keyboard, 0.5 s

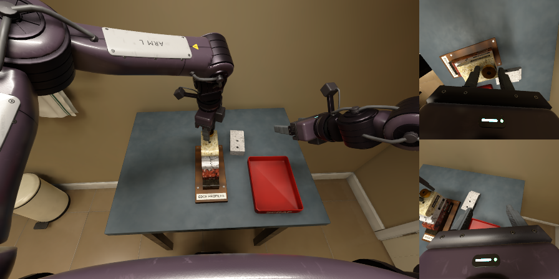R 247 429 376, -25 70 66, 93 0 36, 78. L -2 483 394, 0 100 0, 34 0 94, 42. Base. Head -2 53. Camera 634, 0 80 60, 100 0 0

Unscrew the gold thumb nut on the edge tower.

R> s1 L> f1 q7 x42
